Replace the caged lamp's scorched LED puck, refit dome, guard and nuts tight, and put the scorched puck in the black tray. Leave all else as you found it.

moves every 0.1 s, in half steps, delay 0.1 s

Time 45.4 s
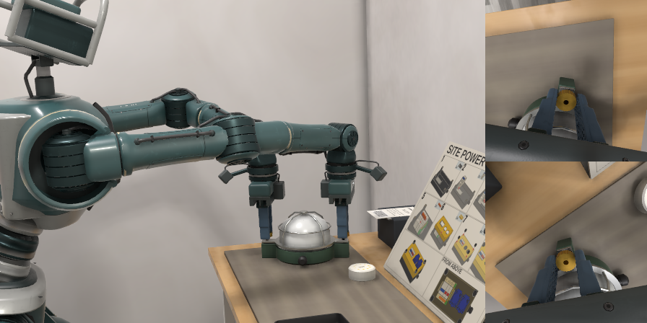C510 R548623678500600500485500401024e493558627 L506624683500600500515500599024e458555739

hold
R500496500 L500496500
R502492499 L500492500
L500492500
R500496500
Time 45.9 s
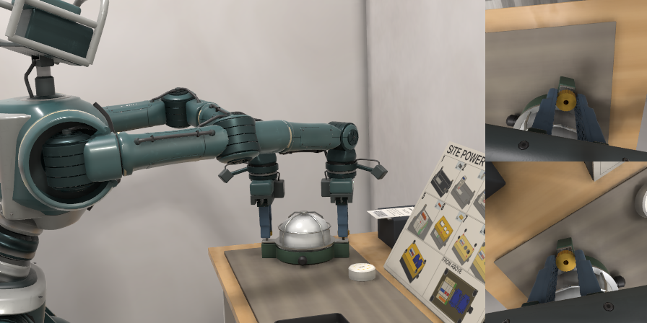C510 R548622678500600500485500401024e493558627 L506622683500600500515500599024e458554739

hold
hold
R500494500 L500492500
R501486497500506500500 L497486502
R509488477500532500500 L479488509
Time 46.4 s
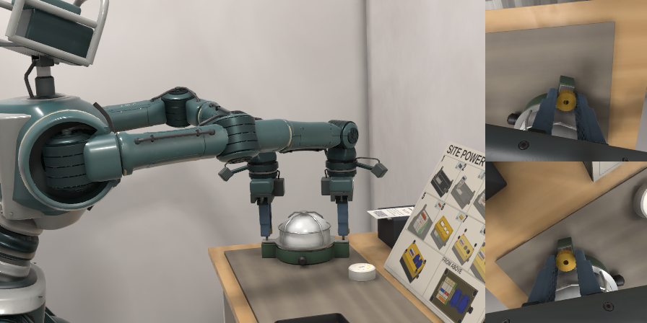C510 R548620677500600500484500401024e493557626 L505621683500600500515500599024e458553740

R516496456500560500500 L456498517
R520506444500576500500 L440512525e475492550
R520512444500576500500 L435526528e472494552
R519532449500548500500 L448540522
R516550456498518501500 L467550512
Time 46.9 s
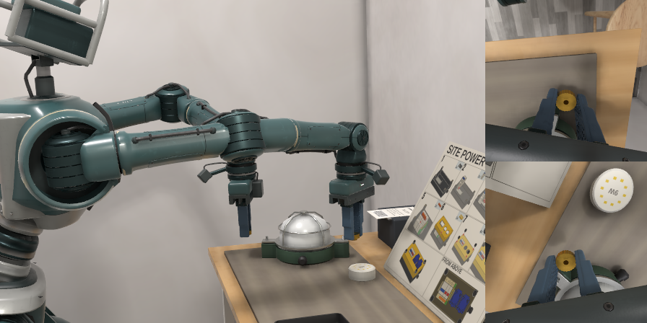C510 R553623664500600500433500426024e496557616 L491625689500600500515500599024e452553751

R512550471 L484544505
R506538484500500500500 L494530502
R501528494 L497522502
R500522500 L500520500
R499514503
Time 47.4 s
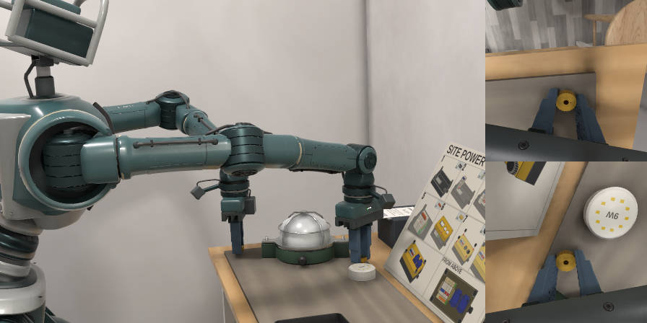C510 R555633660500600500432500427024e496562616 L489634690500600500515500599024e452557751

L500502500
hold
hold
R500500500500500500512 L500502500500500500512
hold
hold
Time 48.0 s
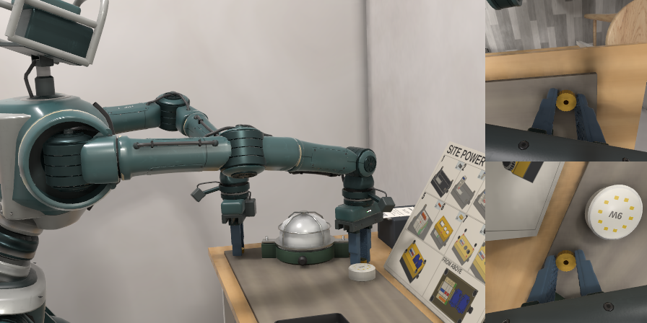C510 R555633660500600500432500426034e496563616 L489634690500600500515500599024e452557751

hold
hold
hold
R500488500 L500484500
R500466500 L500456500
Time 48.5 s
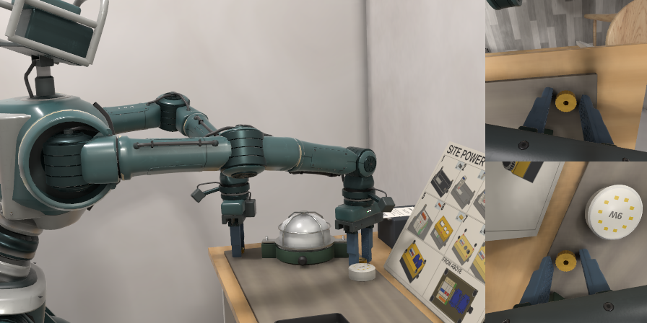C510 R555633660500600500432500426036e496562616 L489634690500600500515500599036e452557752

R493444504500508500497 L500432500
R481430515500520500500 L499422503e492458505
R468424524500530500500 L505428516496496501540e482460519
R459424529500540500500 L514444539491488501540
R452430536500548500500 L521464561488480500540
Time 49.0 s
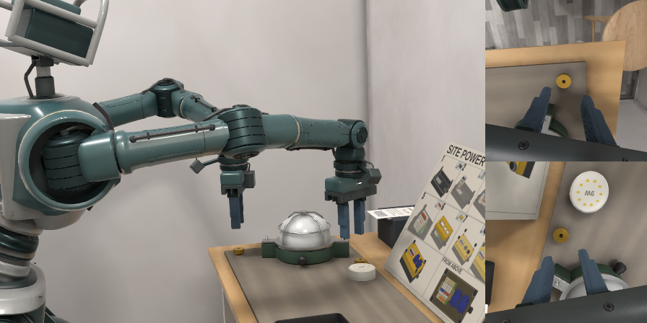C510 R548613666501600500416500446033e496550611 L491615695500600496509504599054e448548756

R447438540501554502500 L524476570486478500540
R439452545501560502500e489450505 L524482573486478500540
R433470551501568502500 L525486575486478500540
R433486551498568501500 L526486572486478500533
R442492543498558501500 L525486567486480500500
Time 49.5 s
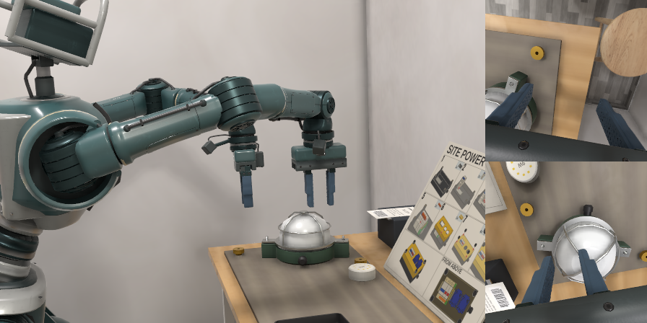C510 R531603678500600499400500500033e493538613 L498610715502598482489518598099e437551768

R461496528501540502500 L517490548490486499500
R483498514501520502500 L508494523
R497500502 L502498503500498500500
R502500499500500500500 L500500500
hold
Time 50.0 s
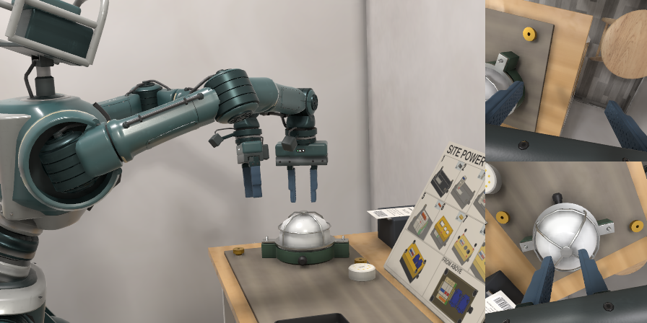C510 R527603681500600500401500514033e492536614 L500609719503598479484521596109e434552771

R500508500
R499520498
R499526498
R500524500500502500500
R500522500
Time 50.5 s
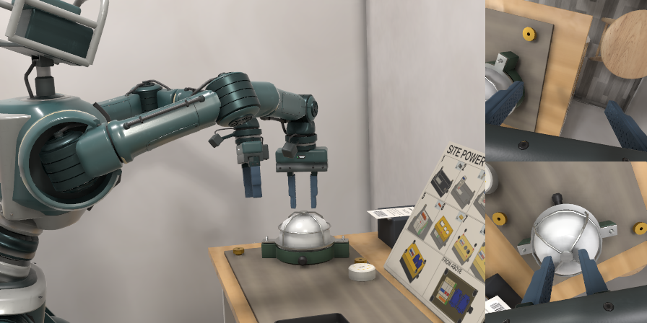C510 R527608680500600500401500515033e493538614 L500609719503598479484521597109e434552771

R500520500
R500516500
hold
hold
R500498500500500500477
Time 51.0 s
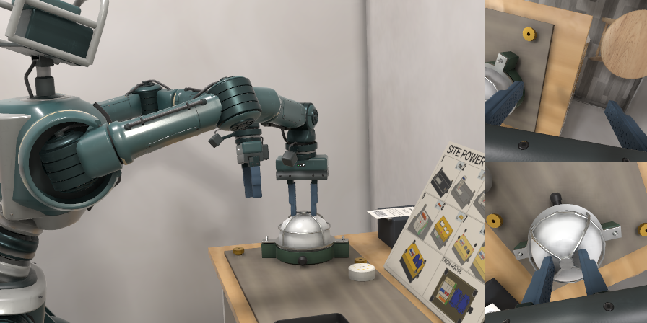C510 R527611680500600500401500515033e493540615 L500609719503598479484521597109e434552771

hold
R500500500
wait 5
R501500497
hold
R501500497500500500500
hold
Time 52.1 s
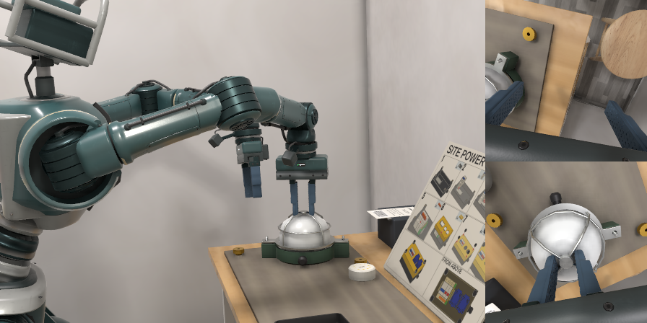C510 R527611680500600500401500514024e493540614 L500609719503598479484521597109e434552771

hold
R499484498
R499466498
R501448497
R499440496 L502500496
R497430481 L516498477e520492482
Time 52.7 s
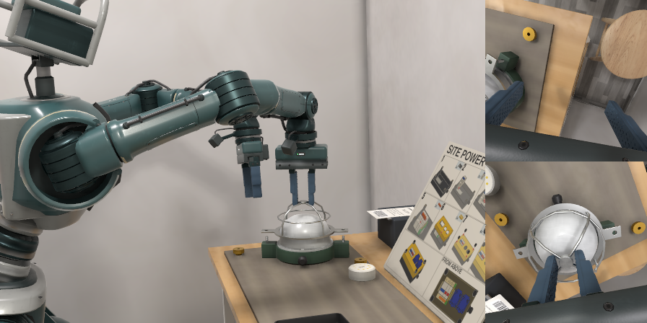C510 R527599680500600500401500514024e492535613 L500609719503598479484521596109e435552771

R493432457 L533496455e539494465
R491456424 L547494433e555492445
R490486404 L555494423
R489502395 L558492421
R486504394 L556494421
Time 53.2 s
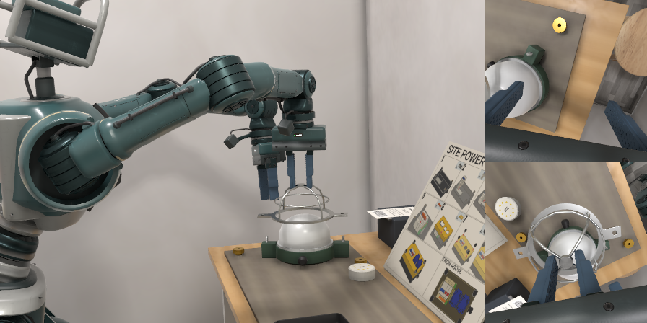C510 R525592660500600500401500515024e490529593 L512608702503598480484521597109e448550756

R484514396 L555496423
R487526401 L553500427
R491550413 L543510441e532508431
R491570432 L529522457e521506448
R492580455 L521530470e515514461
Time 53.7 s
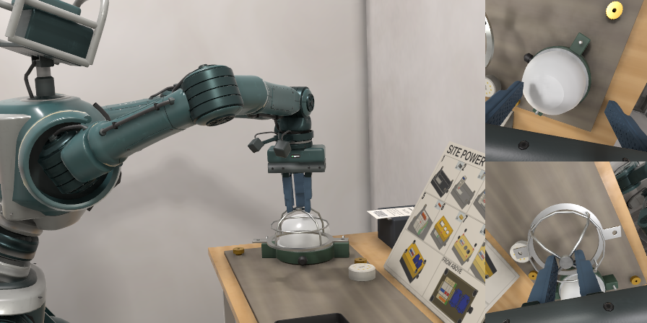C510 R522603635500600500401500515024e485533570 L524609685503598480484521597109e459552736

R497576473 L515532476
R500562488 L508522487
R501544497 L502508496
R499530503e506506506
R498524501e503502505
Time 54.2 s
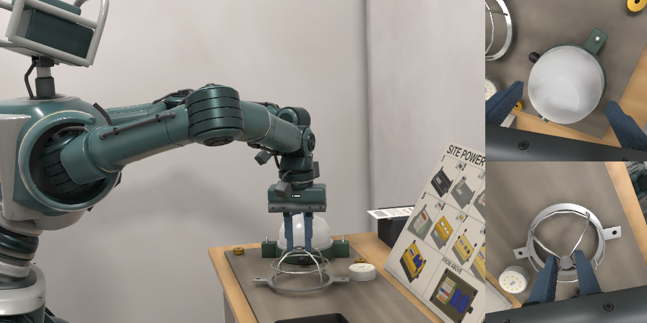C510 R522618632500600500401500514024e486539569 L526614682503598480484521597109e460555732

R500512500
hold
hold
hold
R500502500500502500512 L502508496
L503516493
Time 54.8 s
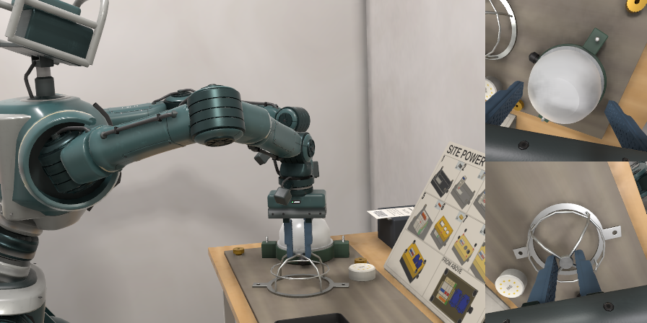C510 R521619632500600500401500515024e487539569 L526614682504598480484521597109e460556732

R500502500500500500500 L503518493
L499516496
L501514497
L501514497
hold
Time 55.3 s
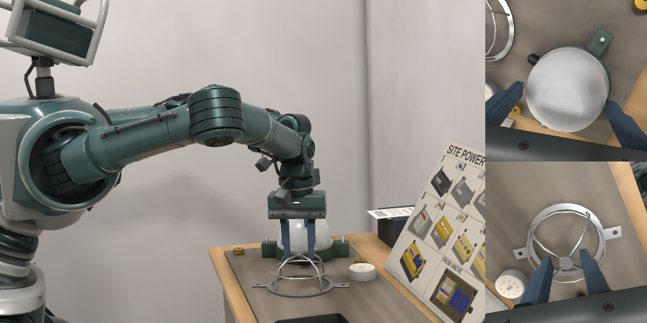C510 R521620632500600500401500515036e487539569 L527618680504598480484521597109e461558731

hold
L500500500500500500460
L500500500500500500460
L500500500500500500460
L500500500500500500490
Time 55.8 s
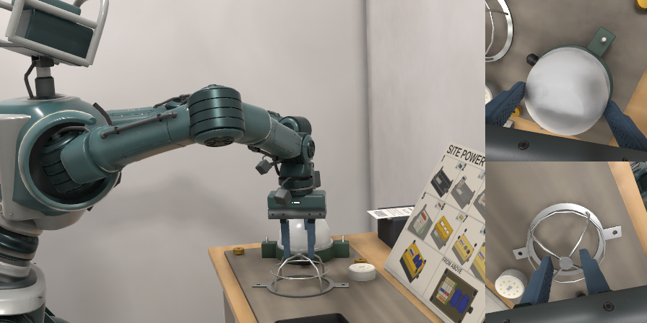C510 R521620632500600500401500515036e487539569 L527619680504598480484521597104e461558731

L500500500500500500490
L500500500500500500490
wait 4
R501476502 L500488500
R502456511500500500532 L500472500
R506460542 L499452503
R508484574 L497444509
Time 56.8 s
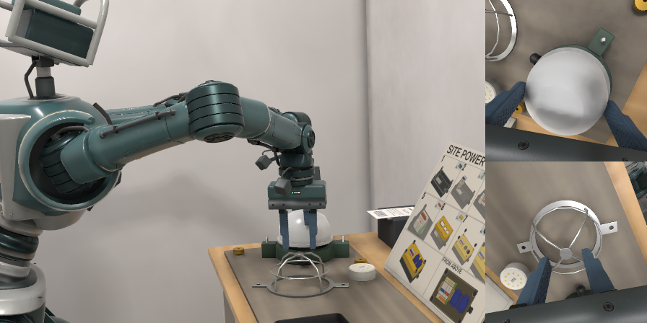C510 R522613638500600500401500515056e487537571 L526612680504598480484521597104e461556731

R513500592 L487452535e485466536
R512504595 L474468562
R510506596500498500500 L465484585
R512506595 L462494595
R513506597 L459496598
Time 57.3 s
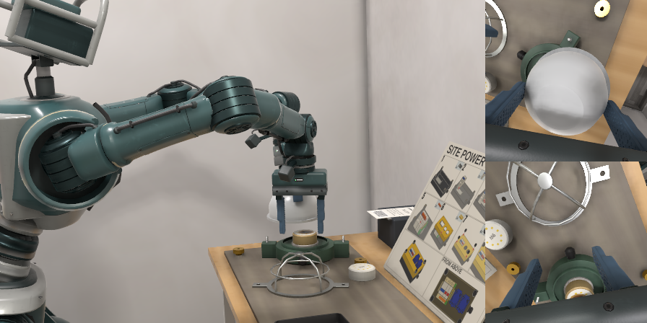C510 R525614661500600499401500514068e494538595 L520606697504598480484521597104e453551748

R512506595 L458496597e449492576
R510506584 L459496598
R509504566 L462496595
R505502537 L465498585
R502500513 L471498569
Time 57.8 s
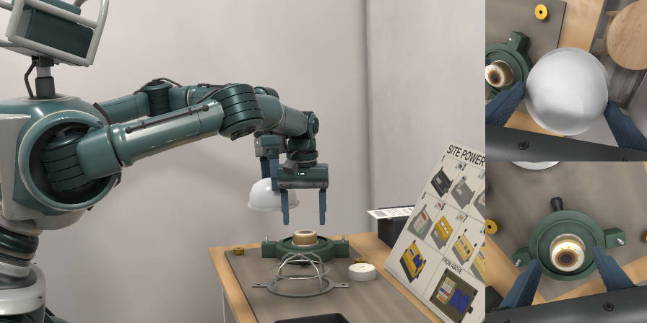C510 R527615680500600500401500514068e494543614 L509605723504598479484521596104e439551766

L483498540
hold
hold
hold
R500516500
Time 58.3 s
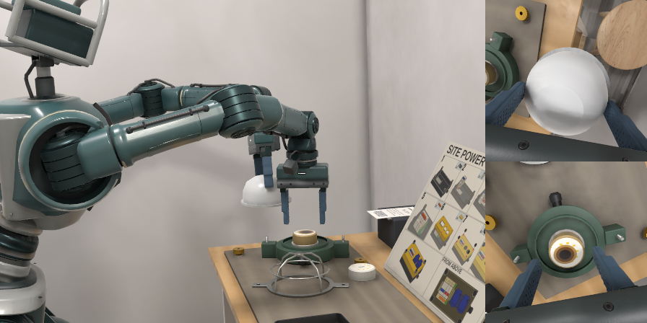C510 R527615680500600500401500514068e494543614 L507605728503598480484521597104e436551769

R500532500
R499534498
R500526500
R499522498
R500522500
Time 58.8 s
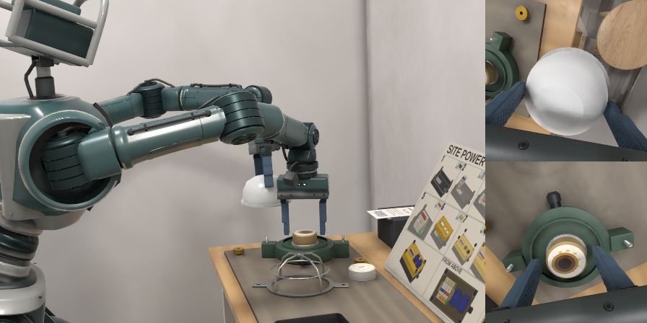C510 R527623680500600500401500514068e495547615 L507605728503598480484521597104e436551769

hold
R500504500
hold
R500500500500500500472
hold
hold
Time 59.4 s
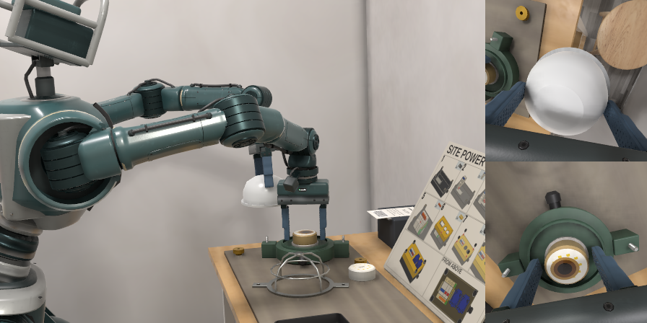C510 R527624680500600500401500514058e495548615 L507605728503598479484521597104e436551769

hold
hold
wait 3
R500488500
R499472498
R501456490
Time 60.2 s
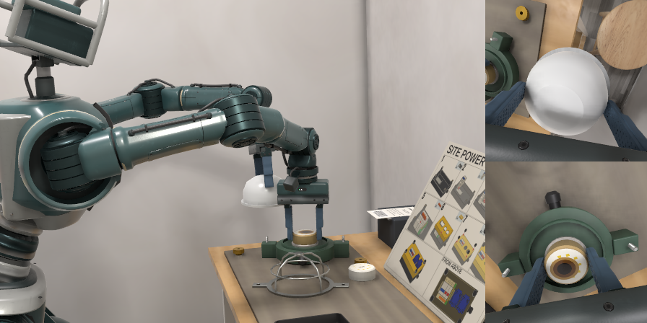C510 R527623680500600500401500514053e495546615 L507605728503598479484521597104e436551769

R501450476
R496462443
R495478412
R495490398e492472405
R494492396
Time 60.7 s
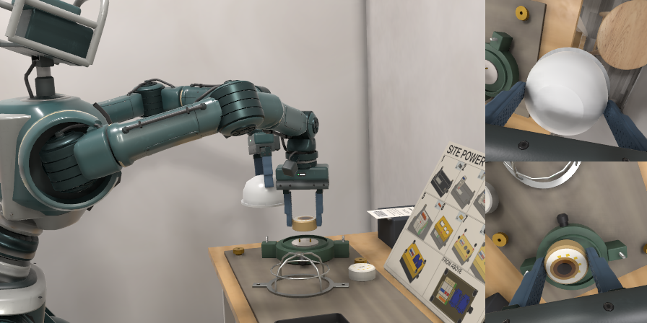C510 R527614666500600500401500514053e494539597 L507605728503598479484521597104e436551769

R494492399
R495492398
R495494398
R495496398500500500500
R495500398
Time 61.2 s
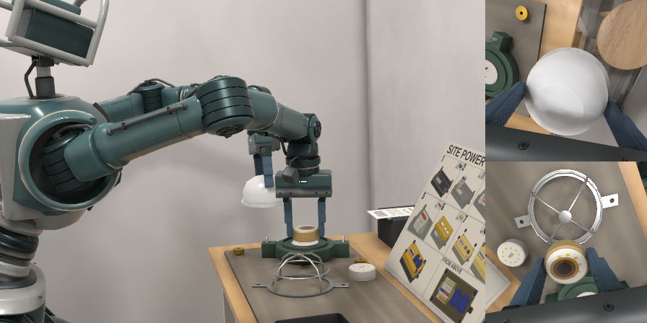C510 R525612635500600500401500514053e487537572 L507605728503598479484521597104e436551769

R497502397
R497506397
R495510398
R496514400e452534426
R495514398e451540432
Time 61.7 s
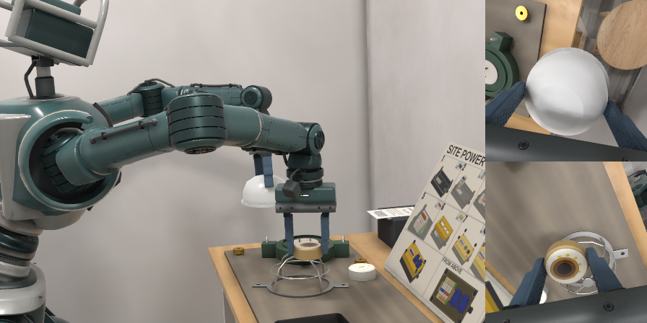C510 R525613610500600500401500514053e476543551 L507605728503598479484521597104e436551769

R495516398e449546437
R496516400
R496518400
R495516398
R495516398
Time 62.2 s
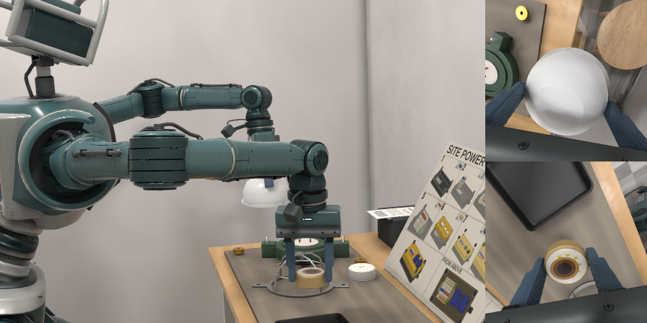C510 R523618580500600500401500514053e462553537 L507605728503598479484521597104e436551769

R497516401
R497520416
R498520439
R500512467
R500504488
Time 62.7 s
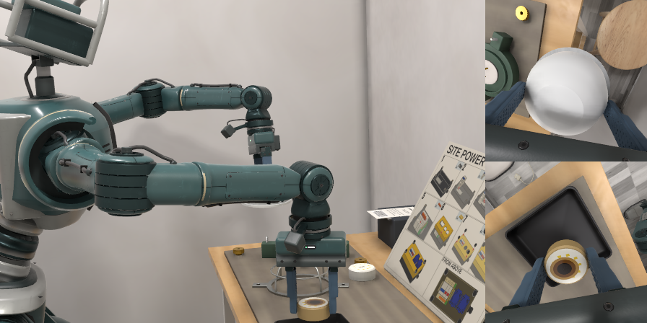C510 R523622561500600500401500514053e453558532 L507605728503598479484521597104e436551769

hold
hold
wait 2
R499498503
hold
hold
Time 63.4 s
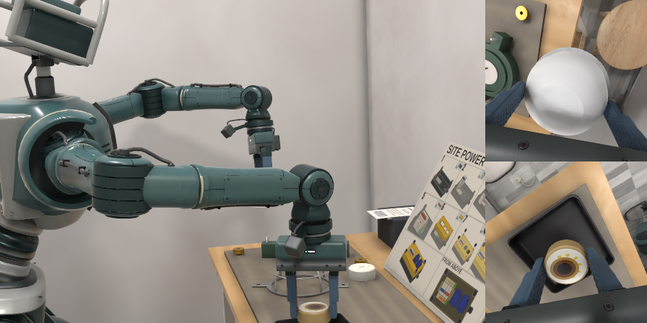C510 R523622561500600500401500514053e453558532 L507605728503598479484521597104e436551769

hold
R502516499
R506530498
R504532499
R503526501
R500524500
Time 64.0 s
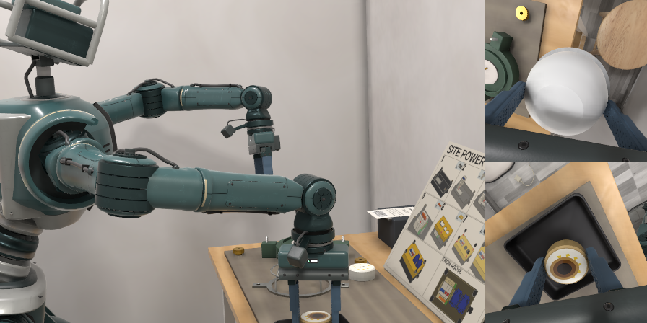C510 R523628561500600500401500514053e455558533 L507605728503598480484521597104e436551769

R500520500
R499512498
R500504500
hold
hold
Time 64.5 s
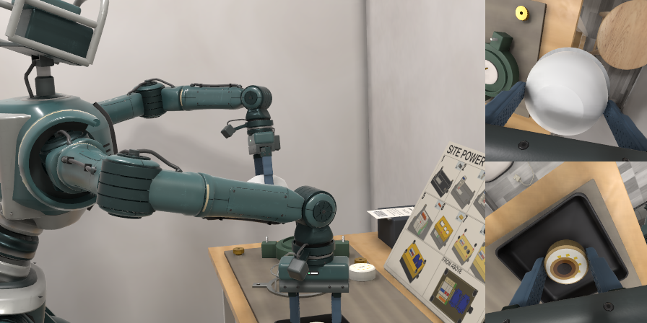C510 R523632561500600500401500514053e455558533 L507605728503598479484521597104e436551769

R500500500500500500511
hold
hold
hold
R500496500
R501472502
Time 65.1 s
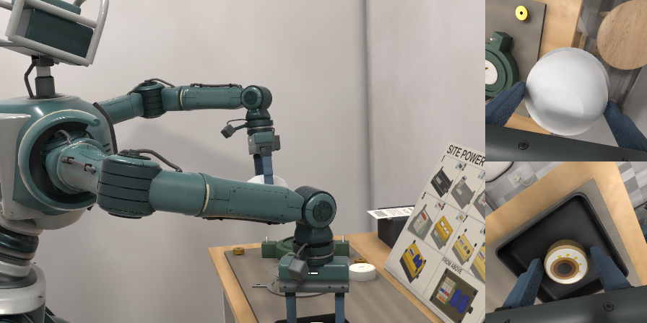C510 R523632561500600500401500514064e455558533 L507605728503598479484521597104e436551769

R504450509500498500508
R514452539
R524468570500496500500
R533480591500496500500
R536488596500496500500
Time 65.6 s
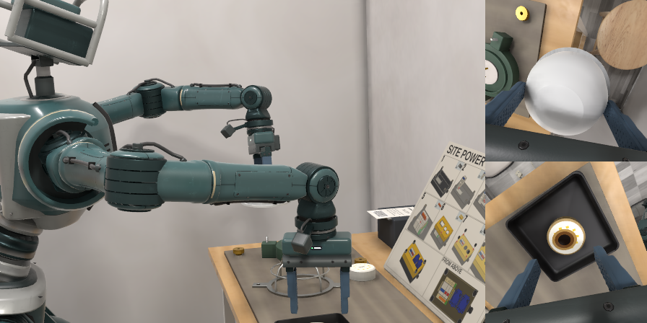C510 R528621574500600500401500511072e463555537 L507605728503598480484521597104e436551769

R538492597500496500500
R537492600502494499500
R536492598e562480565
R536490598500496500500e559478571
R538490597500494500500
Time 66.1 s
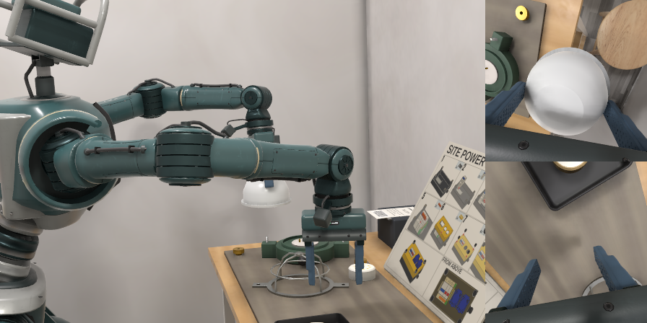C510 R538619601500600500400500507072e480549554 L507605728503598480484521597104e436551769

R538492597
R538494597500496500500
R538496597500494500500
R536508596
R534520592501496497500
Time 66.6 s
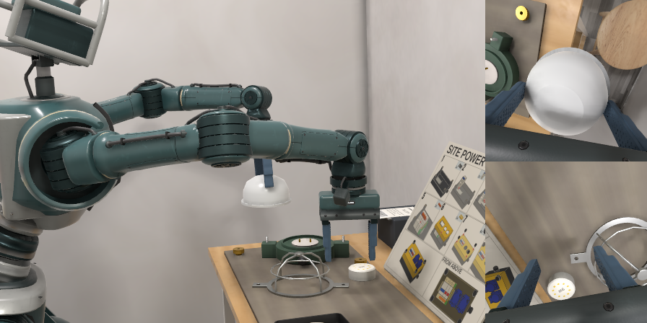C510 R547618625499600500400499503072e493550578 L507605728503598480484521597104e436551769

R530526578501496497500
R524524563502496499500
R515514538
hold
hold
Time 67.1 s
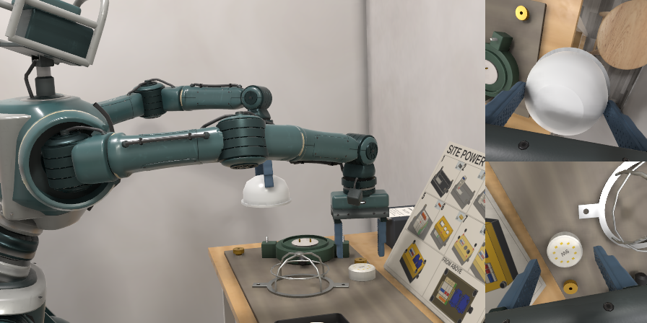C510 R553623641500600500400500500072e496554593 L507605728503598479484521597104e436551769

hold
R500500500
hold
R500502500500478500500
R500504500499438498500
R500504500499408498500
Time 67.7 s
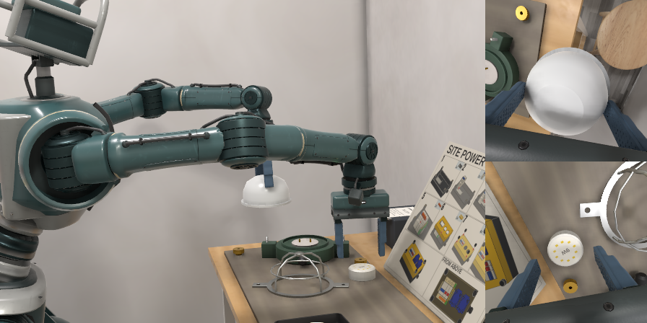C510 R553624641500600501401500488072e496554592 L507605728503598479484521597103e436551769

R500504500500398500500
R502506499500396500500
R502506499500398500500
R500508500500412500500
R500512500500432500500
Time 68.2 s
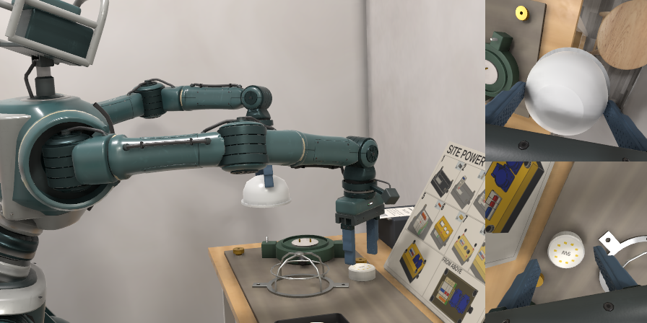C510 R553625641500600500456500410072e496557592 L507605728503598479484521597103e436551769

R500518500499458498500
R500524500499482498500
R500526500500496500500
R500528500e501508504
R500522500500500500468
